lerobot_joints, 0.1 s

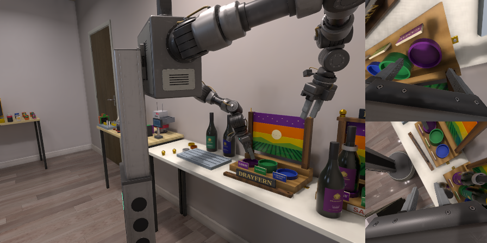R joints 111 48 -125 105 -53 22 -127, 506 -293 391, -4 34 -94, 99 10 0, 40. L joints 54 22 -89 79 -47 -39 110, 548 130 98, 33 -11 -94, 31 95 0, 110. Torso joints 912. Base. Camera -182 -925 542, 29 94 -19, 95 -31 -4
{"right_j1.pos": 111.3, "right_j2.pos": 48.0, "right_j3.pos": -124.8, "right_j4.pos": 105.0, "right_j5.pos": -52.5, "right_j6.pos": 21.6, "right_j7.pos": -127.2, "right_grip.pos": 37, "left_j1.pos": 53.8, "left_j2.pos": 22.2, "left_j3.pos": -89.1, "left_j4.pos": 79.0, "left_j5.pos": -47.0, "left_j6.pos": -39.2, "left_j7.pos": 109.9, "left_grip.pos": 100, "t1.pos": 912.2, "forward.pos": 0.0, "left.pos": 0.0, "turn_left.pos": 0.0}

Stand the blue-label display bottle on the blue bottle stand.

{"right_j1.pos": 111.3, "right_j2.pos": 48.0, "right_j3.pos": -124.9, "right_j4.pos": 104.8, "right_j5.pos": -52.5, "right_j6.pos": 21.7, "right_j7.pos": -127.4, "right_grip.pos": 37, "left_j1.pos": 54.4, "left_j2.pos": 23.0, "left_j3.pos": -88.2, "left_j4.pos": 81.0, "left_j5.pos": -49.5, "left_j6.pos": -39.6, "left_j7.pos": 111.9, "left_grip.pos": 100, "t1.pos": 911.9, "forward.pos": 0.0, "left.pos": 0.0, "turn_left.pos": 0.0}
